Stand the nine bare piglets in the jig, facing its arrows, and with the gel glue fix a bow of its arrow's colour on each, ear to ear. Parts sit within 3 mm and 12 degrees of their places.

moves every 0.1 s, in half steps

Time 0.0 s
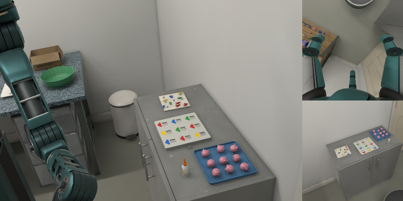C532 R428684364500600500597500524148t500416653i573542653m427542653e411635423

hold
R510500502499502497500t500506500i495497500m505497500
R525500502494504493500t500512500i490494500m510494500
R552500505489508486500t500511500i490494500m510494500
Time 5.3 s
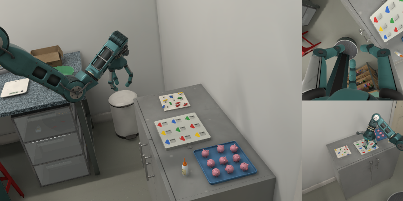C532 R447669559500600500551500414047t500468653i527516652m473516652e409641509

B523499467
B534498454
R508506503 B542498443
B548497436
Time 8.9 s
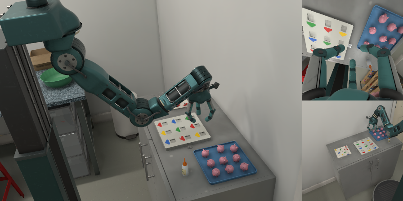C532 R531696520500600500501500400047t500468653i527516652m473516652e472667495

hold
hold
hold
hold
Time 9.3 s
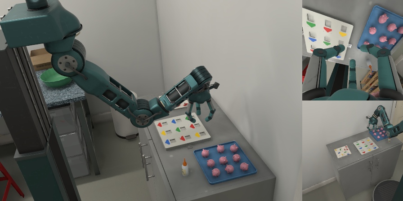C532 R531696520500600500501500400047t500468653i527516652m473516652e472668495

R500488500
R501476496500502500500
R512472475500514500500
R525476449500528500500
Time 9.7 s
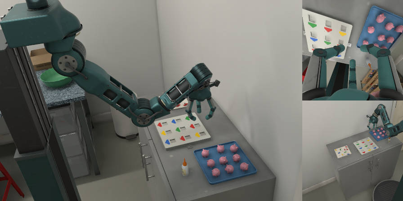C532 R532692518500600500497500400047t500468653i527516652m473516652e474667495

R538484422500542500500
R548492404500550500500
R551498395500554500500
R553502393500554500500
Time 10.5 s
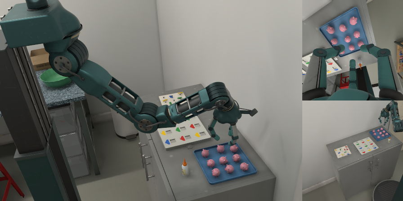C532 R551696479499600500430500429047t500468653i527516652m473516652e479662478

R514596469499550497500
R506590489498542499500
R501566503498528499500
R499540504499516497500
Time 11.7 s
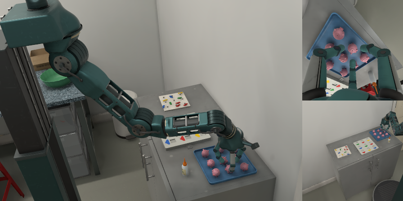C532 R553723475500600500410500456047t500468653i527516652m473516652e473667479

R499544502
R500528500
R500514500
hold
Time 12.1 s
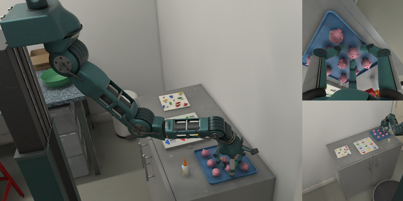C532 R553728475500600500410500456047t500468653i527516652m473516652e473667479

hold
Rt500503500i498499500m502499500
Rt500506500i496498500m504498500
Ri496498500m504498500
Rt500506500i496498500m504498500
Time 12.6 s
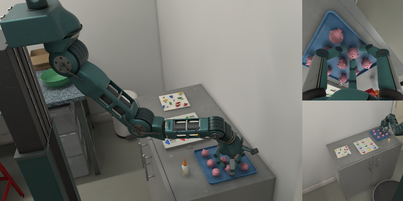C532 R553728475500600500410500456039t500473653i524514652m476514652e472667479

Rt500506500i496498500m504498500
Rt500506500i496498500m504498500
Rt500506500i496498500m504498500
Rt500506500i496498500m504498500
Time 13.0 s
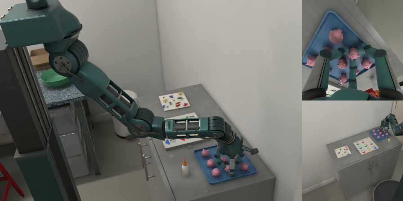C532 R553728475500600500410500456029t500479653i521512653m479512653e472667479

Rt500502499i498499499m502499499
Rt500505497i493496497m507496497
Rt500508496i489494495m511494495
Rt500509496i489494495m511494495
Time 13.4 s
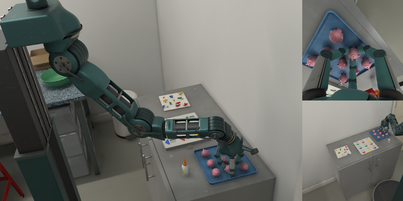C532 R553728475500600500410500456027t500481653i520511652m480511652e472667479

Ri489494495
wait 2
R500488500
R499474502
R493456508500498500500
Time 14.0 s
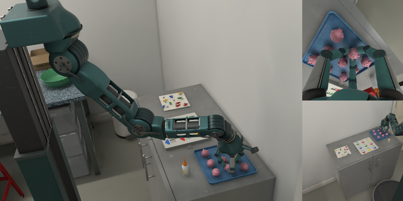C532 R553726475500600500410500456026t500481652i519511652m481511652e472667479

R485444520500496500500
R470450547500494500500
R456464572500494500500
R445482587501494503500
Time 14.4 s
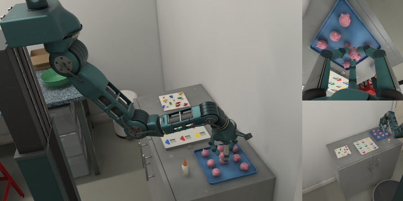C532 R547716484501600500412501453026t500481652i519511652m481511652e467671483

R442492588501492503500
R442498588499492502500
R442500588500492500500
R442500588500492500500
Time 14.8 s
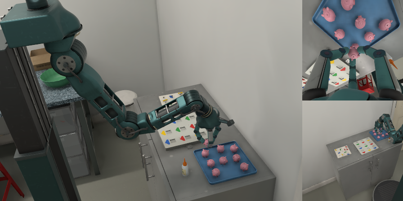C532 R535715503500600500415500448026t500481652i519511652m481511652e457677491

R443502591502492501500
R444506589501494503500
R445512585499494502500
R453524575500494500500
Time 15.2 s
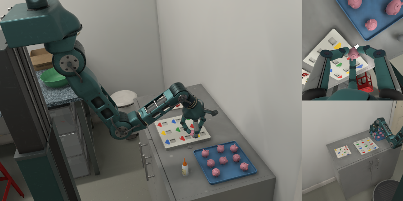C532 R523716522500600499417500444026t500481652i519511652m481511652e448680496

R463536557502494501500
R477536532502496501500
R491528514
R499516504500498500500
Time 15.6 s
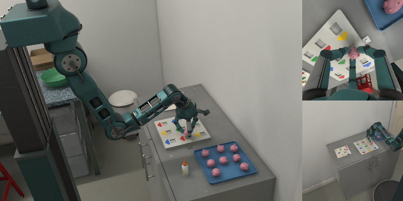C532 R517723530500600500419500441026t500481652i519511652m481511652e443682498

hold
hold
hold
R502504501502502501500
R504510501
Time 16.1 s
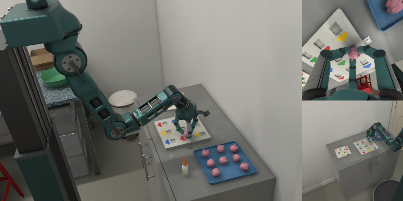C532 R517724530500600500419500441026t500481652i519511652m481511652e443682498

R502514501500502500500
R500514500t500506497i491496496m508496496
Rt500502499i497498499m503499499
R500502500t500499500i501500500m499500500
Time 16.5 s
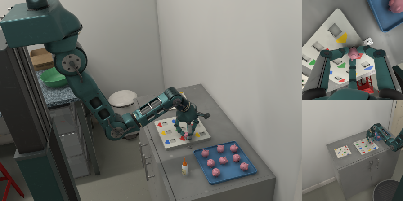C532 R518726530500600500419500442027t500480652i520511652m480511652e443682497

Rt500499500i501501500m499501500
Rt500498500i502501500m498501500
Rt500498500i502501500m498501500
Rt500493500i505503500m496503500
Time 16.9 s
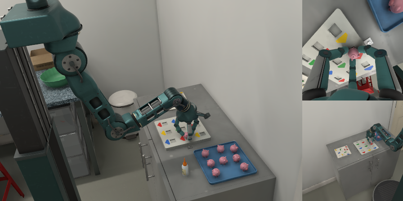C532 R518726530500600500419500442032t500478653i522513653m478513652e443682497

Rt500492500m495503500
Rm497502500
hold
hold
hold
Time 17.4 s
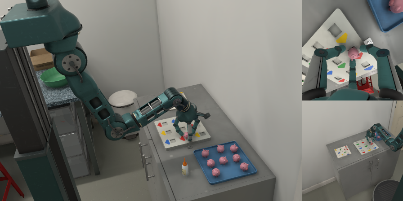C532 R518726530500600500419500442043t500470653i526515653m474515653e443682497

R500486500
R503470499t500498500i501501500m498501500
R511450491500506500500
R523440480500512500500
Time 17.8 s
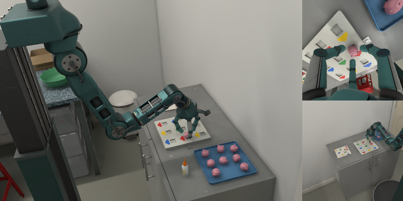C532 R519720530500600500418500443046t500469653i527516653m473516653e445681498

R553448460500518500500
R578466439500522500500
R593484427500522500500
R594496423500522500500
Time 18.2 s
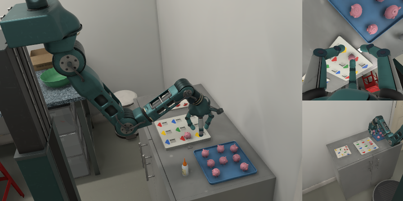C532 R533712518500600500410500456047t500468653i527516653m472516653e457677497

R585504431500520500500
R573510442498518499500
R551514460499514497500
R528516478499508497500
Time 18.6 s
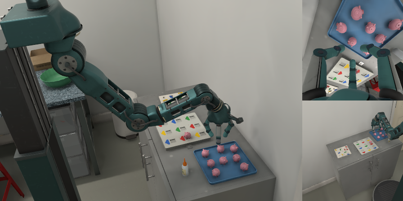C532 R549714506499600500405500468047t500468653i527516653m472516653e468671494

R511512493
hold
hold
R498500499
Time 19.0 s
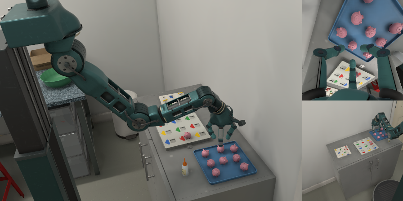C532 R550716505500600500405500469047t500468653i527516653m472516653e469670493

hold
R500508500
R500520500
R498534499
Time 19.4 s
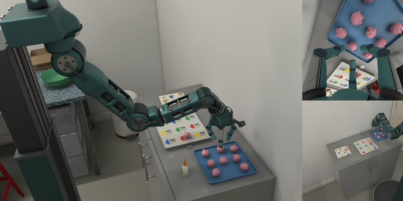C532 R550718505500600500405500469047t500468653i527516653m472516653e468671493

R498548499
R500548500
R500536500
R500520500
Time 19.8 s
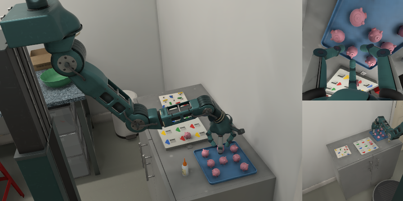C532 R550727505500600500405500469047t500468653i527516653m472516653e467671493

R500508500
hold
hold
Rt500505500i495497500m505497500
hold
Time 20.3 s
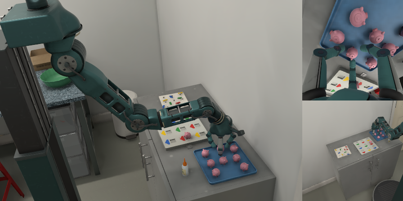C532 R550728505500600500405500469045t500469653i526515653m473515653e467671493

Rt500505500i495497500
Rt500505500i495497500m505497500
Rt500505500i495497500m505497500
Rt500505500i495497500m505497500
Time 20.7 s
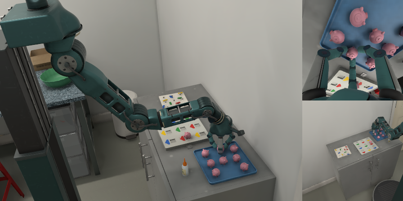C532 R550728505500600500405500469030t500477653i520511653m480512653e467671493

Rt500505500i495497500m505497500
Rt500502499i496498498m503498498
Rt500505497i492495496m508496496
Rt500509496i488493494m512493494
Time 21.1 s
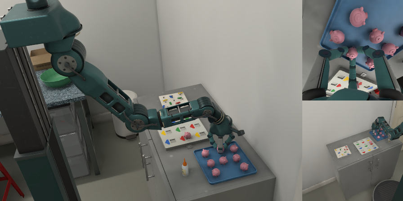C532 R550728505500600500405500469027t500478652i518510653m481511653e467671493

Rt500509496
Ri489494494
hold
hold
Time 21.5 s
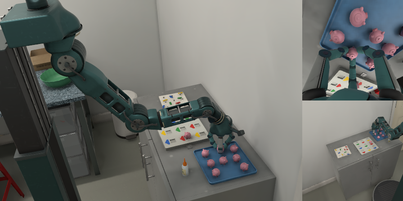C532 R550728505500600500405500469026t500479652i518510652m481511652e467671493

R500488500
R499476504500498500500
R494464519499486497500
R486460537496470494500
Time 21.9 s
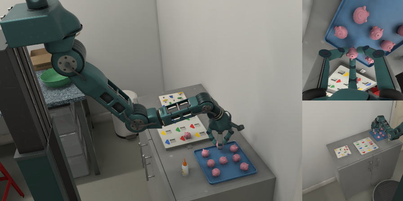C532 R549722507502600499407501463026t500479652i518510652m481511652e467672494

R475470565493452502500
R465486590490438511500
R455496599491430516500
R446500596493428515500
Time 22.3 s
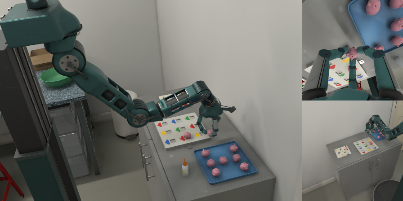C532 R541719525497600492434492426026t500479652i518510652m481511652e468670500

R436500589494426511500
R427498582498426506500
R419498575501426503500
R413500569503424499500
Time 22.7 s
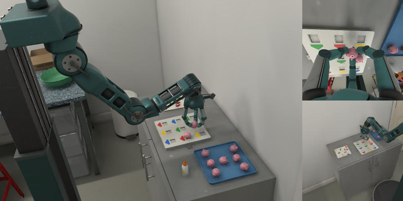C532 R525719542499599489483489402026t500479652i518510652m481511652e464672506

R409502561505424497500
R405502553507424498500
R402500548509424499500
R404502545511424499500
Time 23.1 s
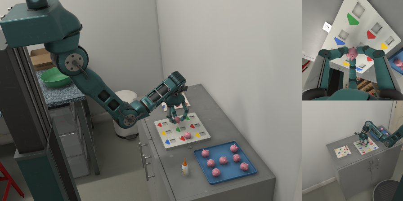C532 R505719554507600496538493408026t500479652i518510652m481511652e454676508

R416508538510434503500
R436514530506446508500
R460516519501464511500
R480516510498480512500
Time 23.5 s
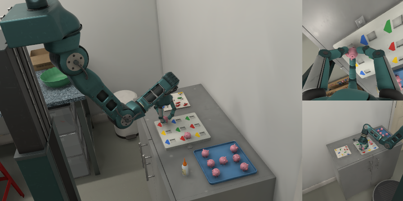C532 R492722560503600501568499427026t500479652i518510652m481511652e450678509

R494510504498492508500
R498504499499498504500
hold
hold
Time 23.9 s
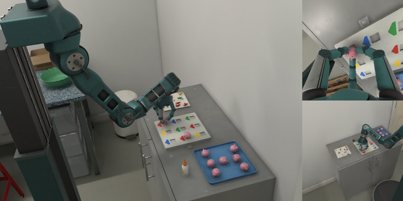C532 R492723560500600500570500428026t500479652i518510652m481511652e451677510

R503506499
R503512499
R501514498
R500514500t500506498i492495497m508495496
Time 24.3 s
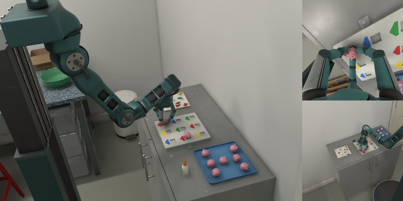C532 R492725560500600500570500428026t500479652i518510652m481511652e451677510

Rt500502499i497498499m503498499
Rt500499500i501500500m499500500
Rt500499500m499501500
Rt500498500i501501500m498501500
Rt500498500i502501500m498501500
Rt500495500i506503500m495503500
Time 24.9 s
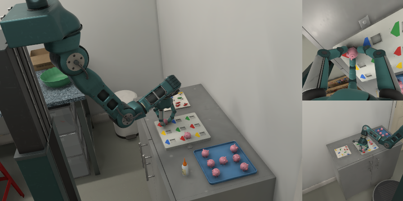C532 R492726560500600500570500428031t500476652i520512653m479512653e451677510

Rt500495500i506503500
Rt500496500
hold
hold
hold
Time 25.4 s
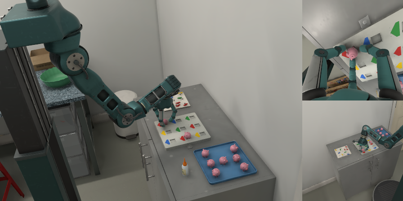C532 R492726560500600500570500428043t500470653i526515653m475515653e451677510

R500488500
R501472498500502500500t500498500i502501500m498501500
R507454492500514500500
R517444480500528500500
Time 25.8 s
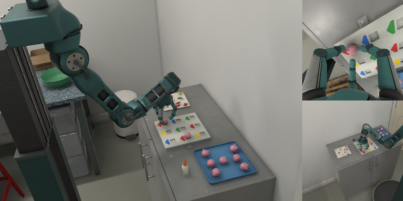C532 R493721559500600500567500425045t500469653i527515653m473515653e451677510

R539450456500544500500
R561464434500554500500
R575480417500558500500
R579492412500560500500
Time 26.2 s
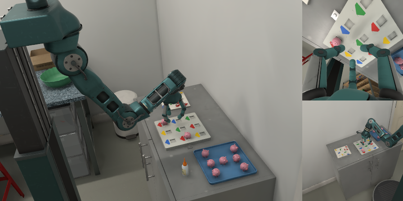C532 R504712547500600500535500407047t500469653i527516653m473516653e454677504

R579498412500560500500
R579500412498560499500
R578500414498558499500
R578500414499558497500
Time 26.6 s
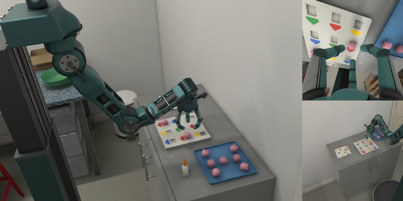C532 R521712528499600500492500400047t500469653i527516653m473516653e459676497

R579500412499560497500
R579500412498560499500
R578500414498560499500
R580500414499558497500
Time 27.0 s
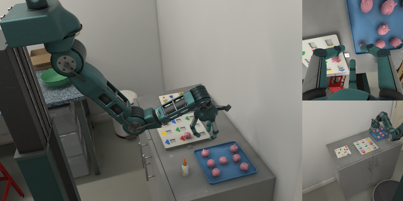C532 R538712509499600500450500414047t500469653i527516653m473516653e466672491

R581500413499558497500
R579500412499560497500
R578500414500560500500
R578502416500558500500
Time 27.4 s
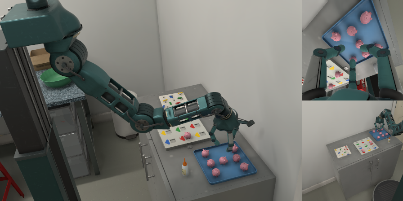C532 R554712491499600501418500443047t500469653i527516653m473516653e475665485

R571506424499552497500
R558512439499544497500
R536516461498530499500
R519516479498518499500
